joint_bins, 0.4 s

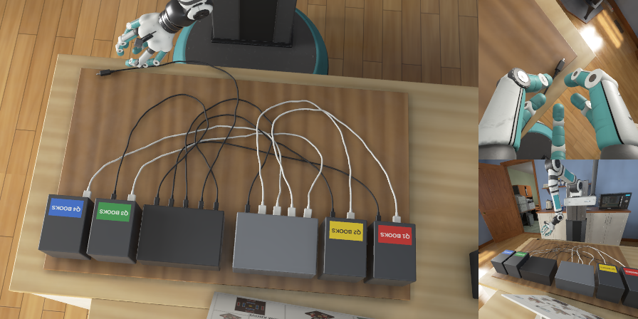R joints 26 60 132 40 -55 118, 372 -296 88, 22 -69 -69, -97 -9 -22, 38, tips 0 -27 147, 26 -9 147, 16 22 147, -16 22 147, -26 -8 147. Torso joints 852. Base. Camera 1075 31 1412, -31 -2 -95, -7 100 0

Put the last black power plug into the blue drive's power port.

129 130 126 127 128 128 61 128 128 128 128 128 128 128 128 128 128 128 128 128 128 128 128 128 128 128
